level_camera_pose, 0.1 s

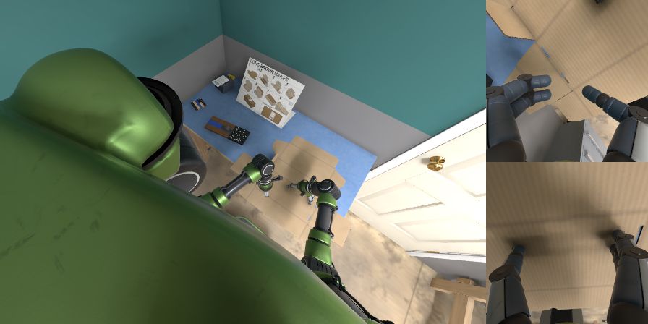R 321 913 239, 1 100 0, 80 -1 -60, 126, tips 0 -75 145, 12 74 147, -12 74 146. L 116 841 285, 11 94 32, 15 30 -94, 42, tips 0 30 130, 12 -29 131, -12 -29 131. Base. Camera 1778, 0 90 44, 100 0 0
R580728310501600500580499440126t500500500i500500500m500500500 L529710321511594532515530406042t500500500i500500500m500500500 B500500500

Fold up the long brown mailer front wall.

R580731309500600500580500440117t500505503i500491503m500492503 L520719305520589542487545411042t500501500i500499501m500500501
